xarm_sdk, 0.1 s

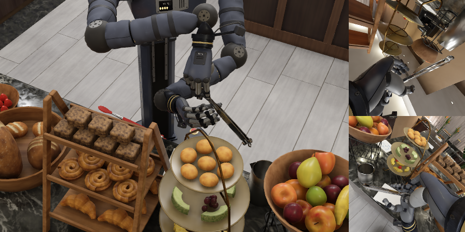R 600 -45 335, 5 9 -99, 85 -53 0, 2, tips 14 35 124, 23 53 125, 4 51 122, -10 43 56, -22 42 51. L 620 -15 271, 42 80 43, -87 49 -8, 44, tips 15 -17 124, 21 -76 125, 4 -76 125, -12 -77 122, -27 -78 109. Camera 1524 -438 1249, -67 22 -71, 30 95 1
right.set_servo_cartesian([600.2, -45.2, 335.4, -179.8, -5.9, 58.2])
right.set_gripper_position(18)
right.move_thumb(14.3, 35.0, 123.8)
right.move_index(23.3, 52.7, 125.0)
right.move_middle(3.7, 51.4, 122.0)
right.move_ring(-9.8, 42.9, 55.9)
right.move_little(-21.6, 41.6, 50.6)
left.set_servo_cartesian([619.5, -14.7, 271.0, -10.4, 63.9, 50.9])
left.set_gripper_position(394)
left.move_thumb(15.2, -16.6, 124.4)
left.move_index(20.9, -76.1, 125.5)
left.move_middle(4.2, -76.0, 125.5)
left.move_ring(-12.4, -76.6, 121.7)
left.move_little(-27.3, -78.4, 109.4)

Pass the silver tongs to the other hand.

right.set_servo_cartesian([599.9, -45.5, 336.1, -179.8, -6.0, 58.2])
right.set_gripper_position(0)
right.move_thumb(16.9, 57.1, 114.9)
right.move_index(20.8, 41.6, 120.2)
right.move_middle(4.8, 41.8, 116.4)
right.move_ring(-10.2, 42.4, 55.9)
right.move_little(-20.9, 40.8, 51.2)
left.set_servo_cartesian([624.1, -7.9, 275.8, -10.7, 64.0, 50.7])
left.set_gripper_position(346)
left.move_thumb(15.2, -18.6, 124.4)
left.move_index(21.0, -75.1, 125.5)
left.move_middle(4.2, -75.0, 125.5)
left.move_ring(-12.5, -76.2, 121.7)
left.move_little(-27.1, -77.9, 108.7)
